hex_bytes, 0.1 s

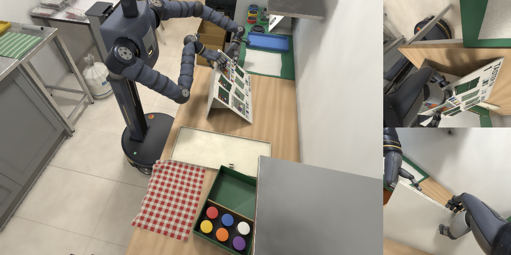R 152 839 1067, 31 95 -6, 93 -31 -19, 51, tips 16 21 124, 21 86 125, 3 87 125, -13 85 122, -28 83 109. L 272 900 1166, 6 17 -98, 60 -79 -10, 0, tips 15 -39 124, 21 -51 126, 4 -52 125, -12 -52 122, -28 -51 109. Base. Camera 1002, 0 81 59, 100 0 0

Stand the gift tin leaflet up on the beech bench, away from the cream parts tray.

7CC80A7668008008007778007E880080080080080080080080080080080080C800800800800800800800FFF800800800800800800800800800800800800800800800800800800
